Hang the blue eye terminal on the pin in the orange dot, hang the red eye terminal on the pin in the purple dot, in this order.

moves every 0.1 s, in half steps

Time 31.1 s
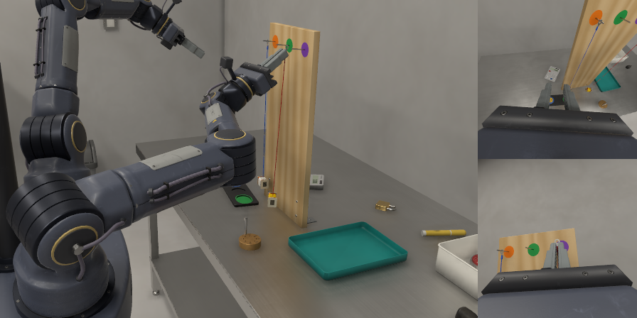C520 R532544577571446544553500415003e499579472 L476556639580559509512500401023e397516562

hold
hold
hold
hold
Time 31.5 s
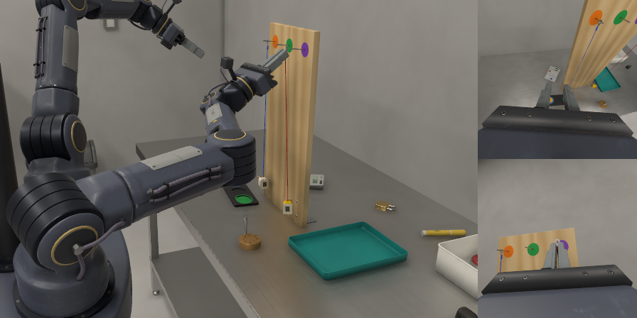C520 R532545577571446544553500415003e499579472 L476556639580559509512500401023e397516562

R499496496
hold
hold
R499498496
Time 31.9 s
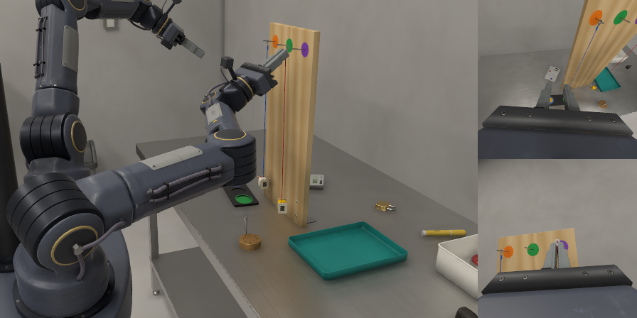C520 R532544576571446544553500415003e499579472 L476556639580559509512500401023e397516562

hold
hold
hold
hold
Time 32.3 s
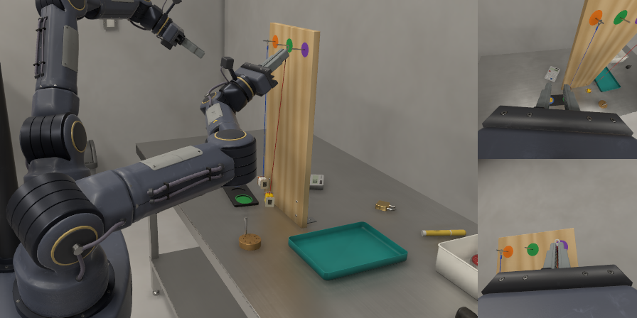C520 R532544576571446544553500415003e499579472 L476556639580559509512500401023e397516562

hold
hold
hold
hold
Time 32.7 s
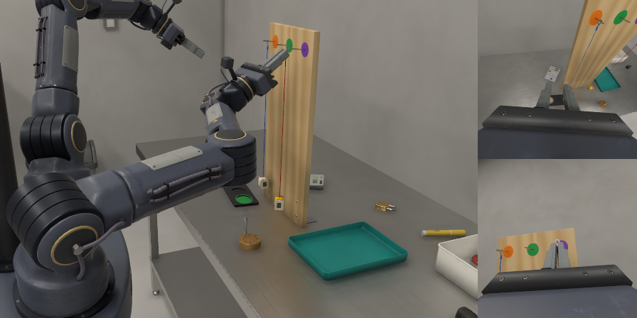C520 R532544576571446544553500415003e499579472 L476556639580559509512500401023e397516562

hold
hold
hold
hold
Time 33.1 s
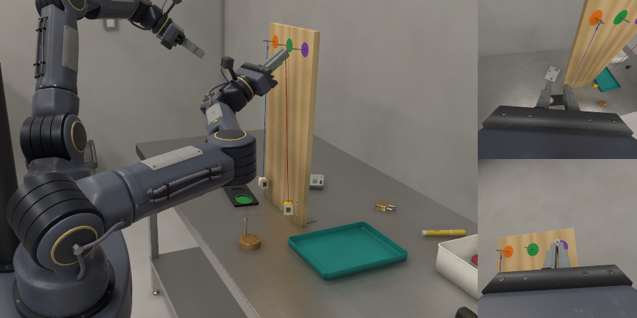C520 R532544576571446544553500415003e499579472 L476556639580559509512500401023e397516562

hold
hold
R502502499
R506504501
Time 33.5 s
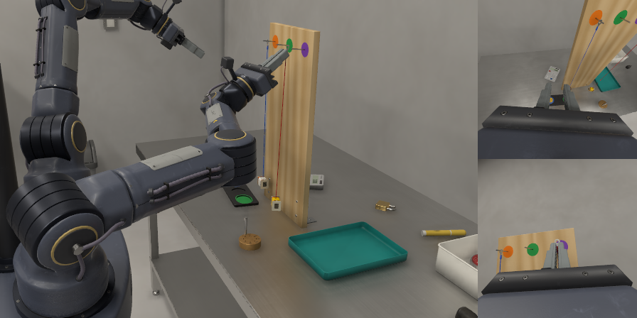C520 R533545576571446544553500415003e499579472 L476556639580559509512500401023e397516562

R508504501
R508500501
R510498500
R508498501
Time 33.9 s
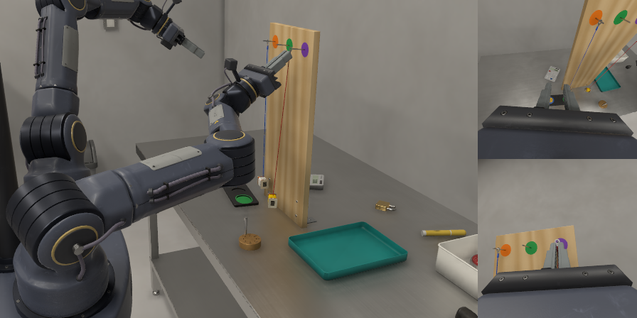C520 R535546577571446544553500415003e498579473 L476556639580559509512500401023e397516562

R508498501
R508498501
R508498501
R508500501
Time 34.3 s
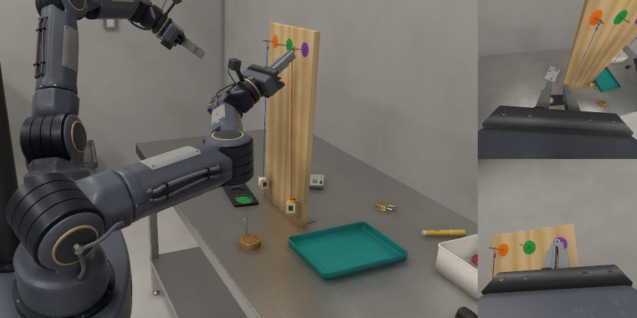C520 R537546578571446544553500415003e498579474 L476556639580559509512500401023e397516562

R507500499
R506500498
R503498498
hold
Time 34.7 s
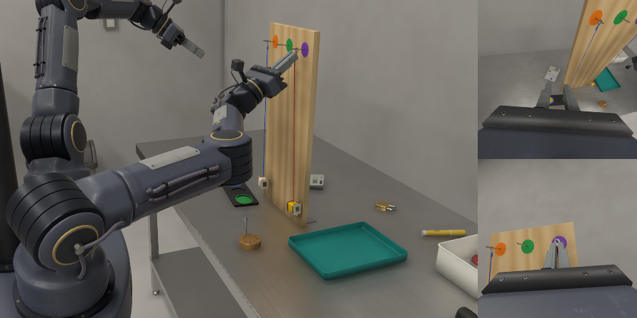C520 R538546579571446544553500415003e497579474 L476556639580559509512500401023e397516562

hold
hold
hold
hold
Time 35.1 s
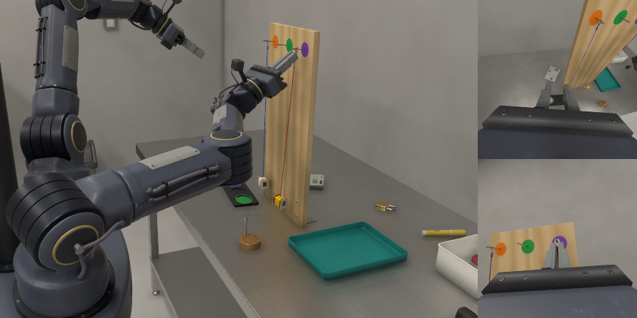C520 R538546579571446544553500415003e497579474 L476556639580559509512500401023e397516562

hold
hold
hold
hold
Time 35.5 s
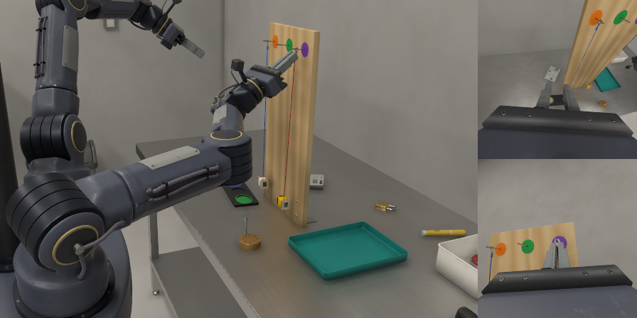C520 R538546579571446544553500415003e497579474 L476556639580559509512500401023e397516562

hold
hold
hold
hold
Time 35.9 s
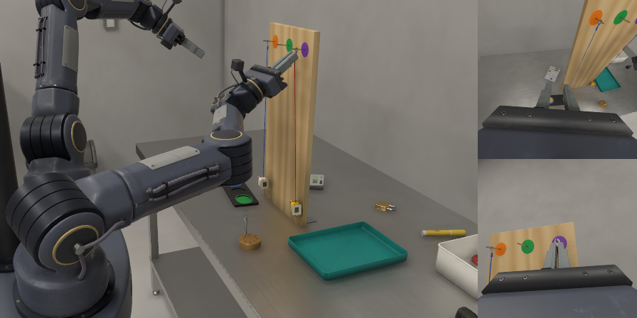C520 R538546579571446544553500415003e497579474 L476556639580559509512500401023e397516562

hold
hold
hold
hold
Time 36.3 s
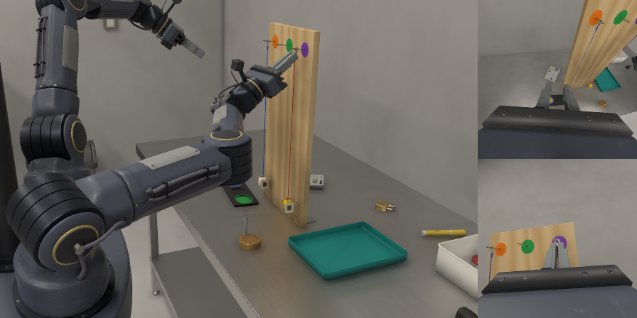C520 R538546579571446544553500415003e497579474 L476556639580559509512500401023e397516562

hold
hold
hold
hold
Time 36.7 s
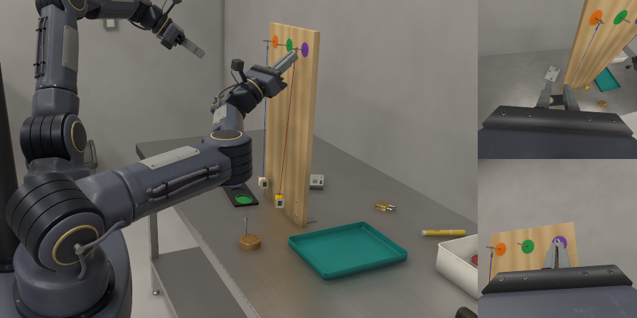C520 R538546579571446544553500415003e497579474 L476556639580559509512500401023e397516562

hold
hold
hold
hold
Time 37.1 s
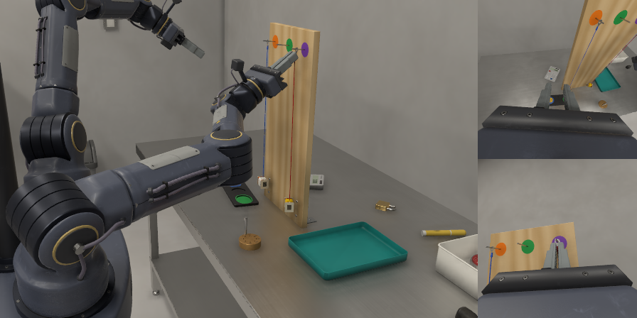C520 R538546579571446544553500415003e497579474 L476556639580559509512500401023e397516562

hold
hold
hold
hold
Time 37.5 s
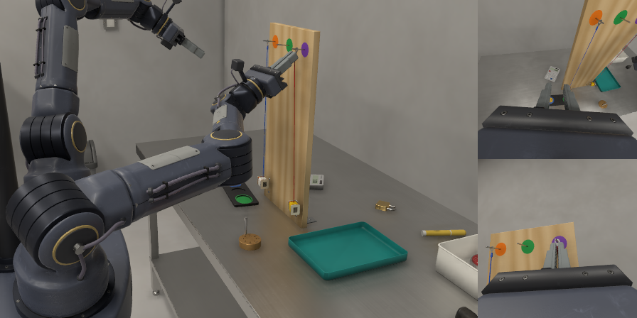C520 R538546579571446544553500415003e497579474 L476556639580559509512500401023e397516562

hold
hold
hold
hold
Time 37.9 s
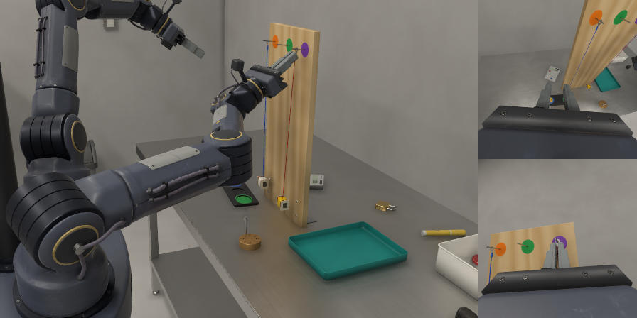C520 R538546579571446544553500415003e497579474 L476556639580559509512500401023e397516562

hold
hold
hold
hold
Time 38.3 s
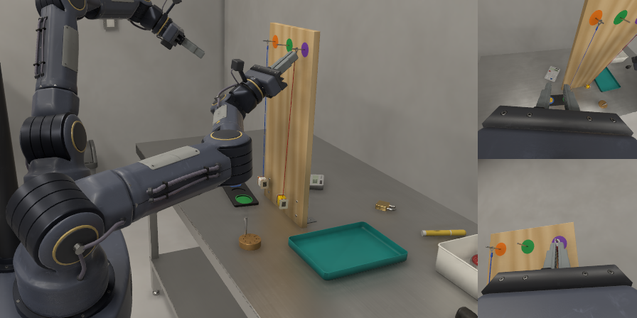C520 R538546579571446544553500415003e497579474 L476556639580559509512500401023e397516562

hold
hold
hold
hold
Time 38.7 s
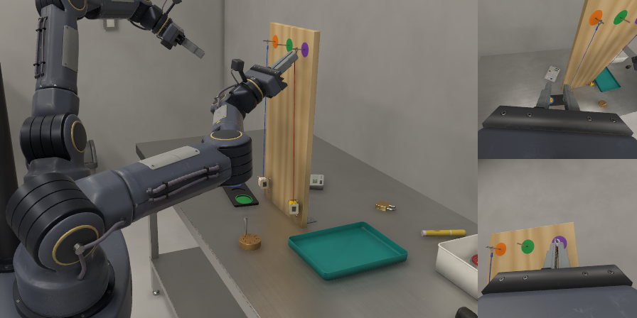C520 R538546579571446544553500415003e497579474 L476556639580559509512500401023e397516562

hold
hold
hold
hold
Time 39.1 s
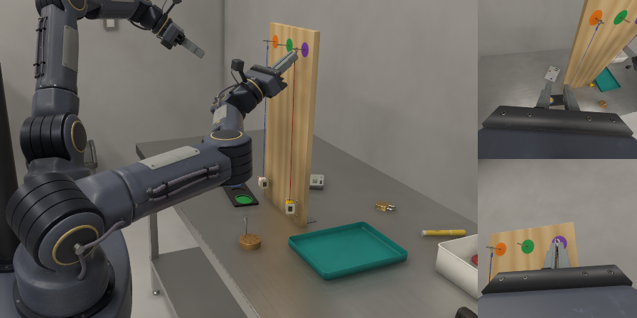C520 R538546579571446544553500415003e497579474 L476556639580559509512500401023e397516562

hold
hold
hold
hold
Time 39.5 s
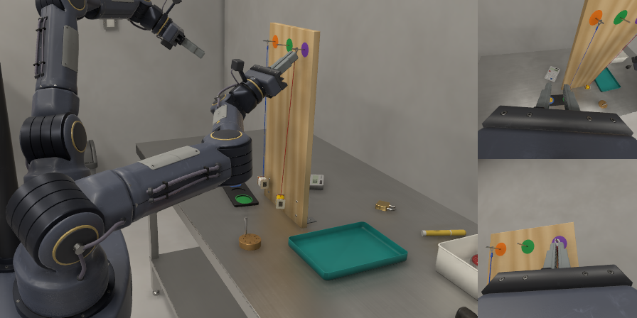C520 R538546579571446544553500415003e497579474 L476556639580559509512500401023e397516562

hold
hold
hold
hold
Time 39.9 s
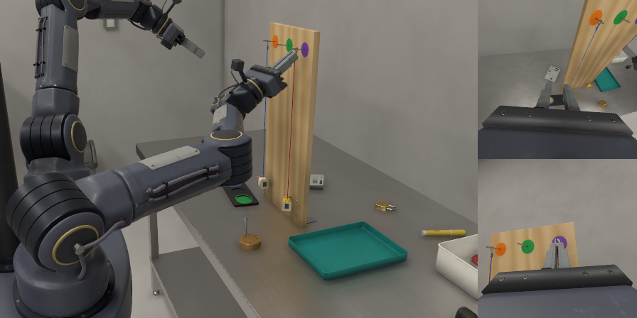C520 R538546579571446544553500415003e497579474 L476556639580559509512500401023e397516562

hold
hold
hold
hold
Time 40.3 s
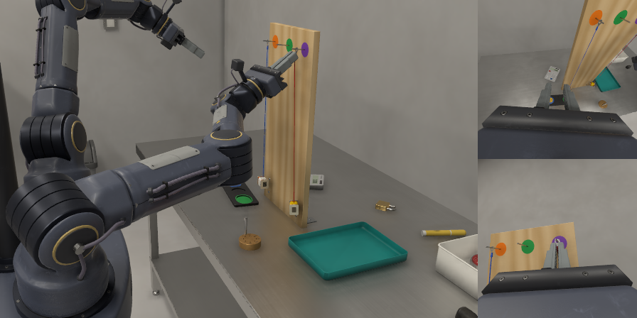C520 R538546579571446544553500415003e497579474 L476556639580559509512500401023e397516562

hold
hold
hold
hold
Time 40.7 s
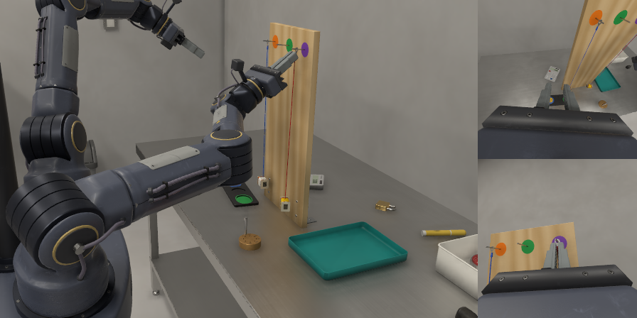C520 R538546579571446544553500415003e497579474 L476556639580559509512500401023e397516562

hold
hold
hold
hold
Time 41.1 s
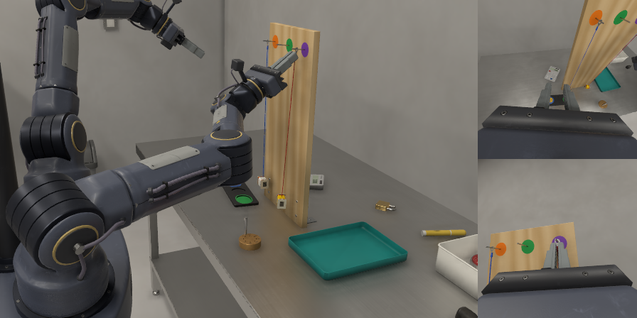C520 R538546579571446544553500415003e497579474 L476556639580559509512500401023e397516562

hold
R499498496500500500520
hold
hold
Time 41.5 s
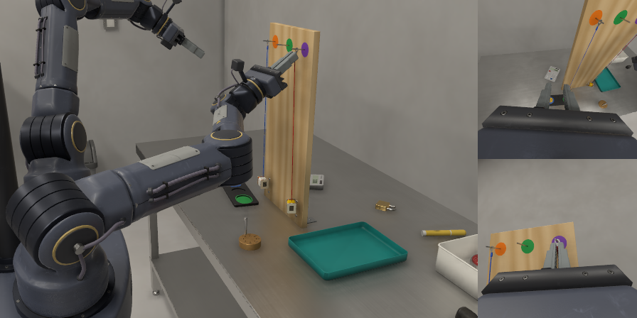C520 R539546579571446544553500415003e497579474 L476556639580559509512500401023e397516562

R498496497
hold
hold
hold
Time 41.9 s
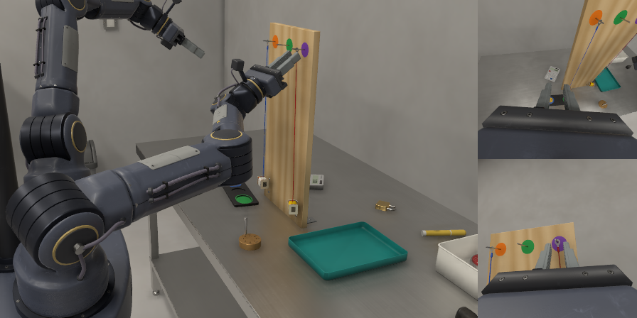C520 R538546579571446544553500415023e497579474 L476556639580559509512500401023e397516562

R492498493
R483498491
R469498483
R457498480502500499530
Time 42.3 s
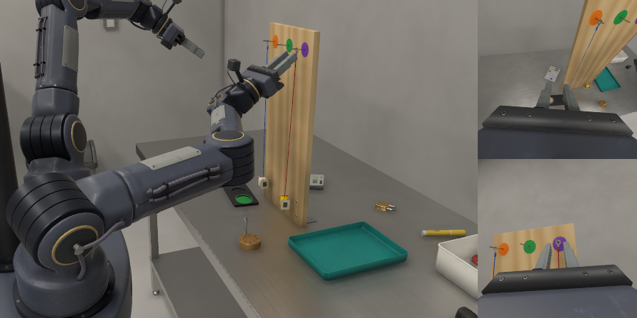C520 R536546578571446544553500415023e498579473 L476556639580559509512500401023e397516562

R443498476
R432500472
R431502470
R431504470
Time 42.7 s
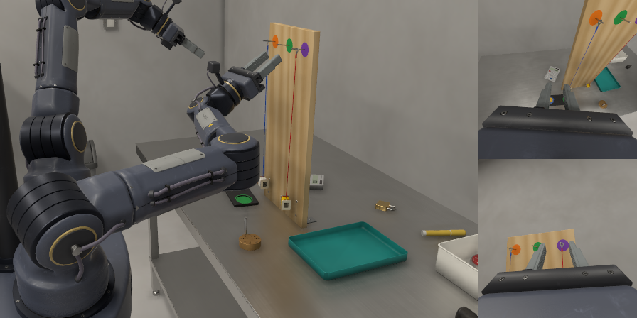C520 R522547572571445544553500415053e501580470 L476556639580559509512500401023e397516562

R446504476
R461502482
R479500489
hold
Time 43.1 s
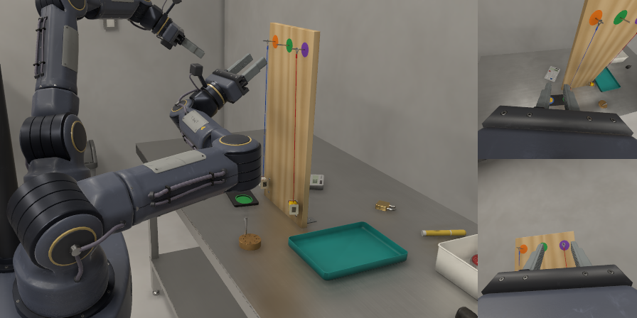C520 R514547569571446544553500415053e501580470 L476556639580559509512500401023e397516562

hold
hold
hold
hold
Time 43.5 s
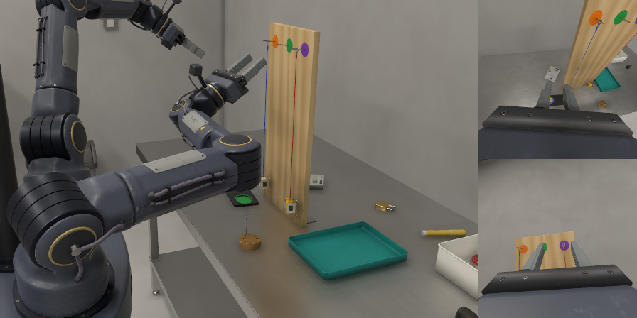C520 R514547569571445544553500415053e501580470 L476556639580559509512500401023e397516562

hold
hold
hold
hold
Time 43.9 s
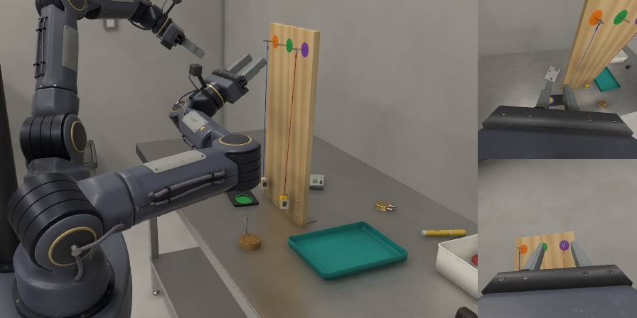C520 R514547569571445544553500415053e501580470 L476556639580559509512500401023e397516562

hold
hold
hold
hold
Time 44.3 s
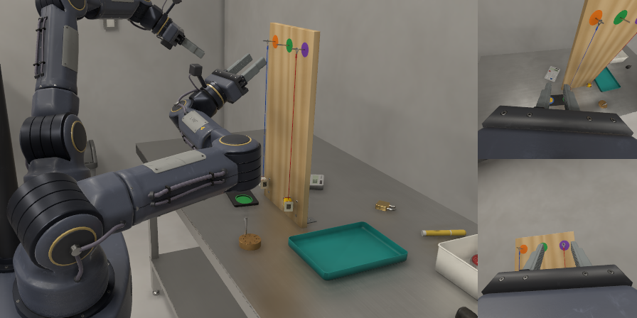C520 R514547569571445544553500415053e501580470 L476556639580559509512500401023e397516562

hold
hold
hold
hold
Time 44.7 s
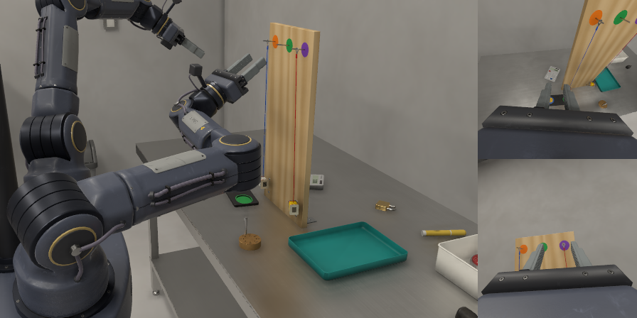C520 R514547569571445544553500415053e501580470 L476556639580559509512500401023e397516562

hold
hold
hold
hold
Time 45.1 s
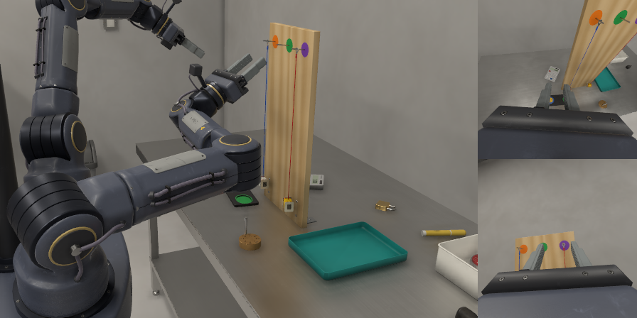C520 R514547569571445544553500415053e501580470 L476556639580559509512500401023e397516562

hold
hold
hold
hold
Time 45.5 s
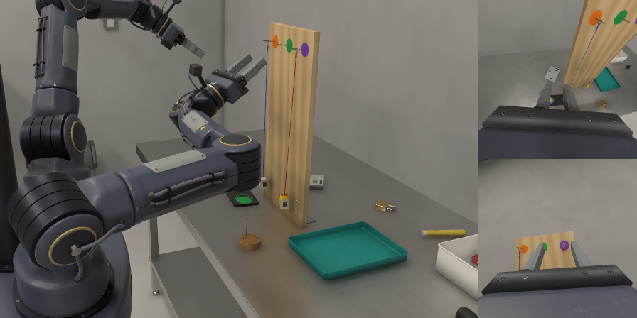C520 R514547569571445544553500415053e501580470 L476556639580559509512500401023e397516562

hold
hold
hold
hold
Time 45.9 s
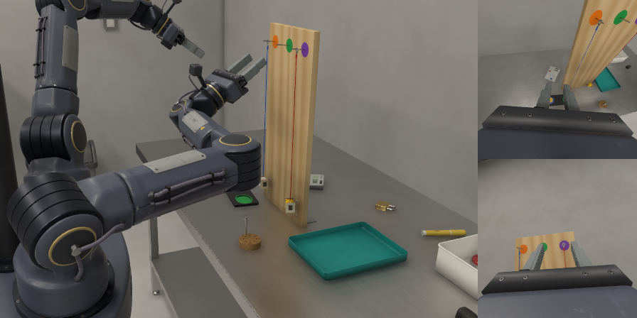C520 R514547569571445544553500415053e501580470 L476556639580559509512500401023e397516562

hold
hold
hold
hold
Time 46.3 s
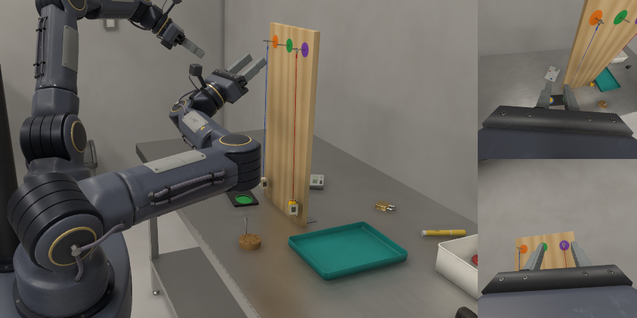C520 R514547569571445544553500415053e501580470 L476556639580559509512500401023e397516562

hold
hold
hold
hold
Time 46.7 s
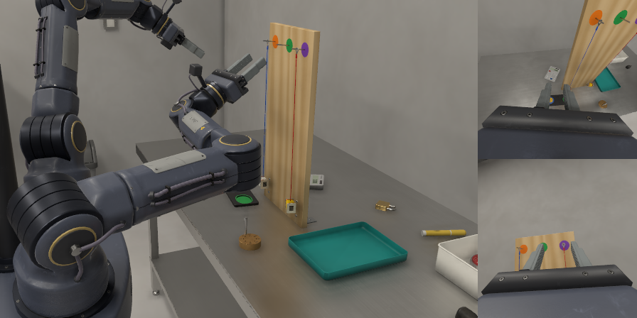C520 R514547569571445544553500415053e501580470 L476556639580559509512500401023e397516562

done
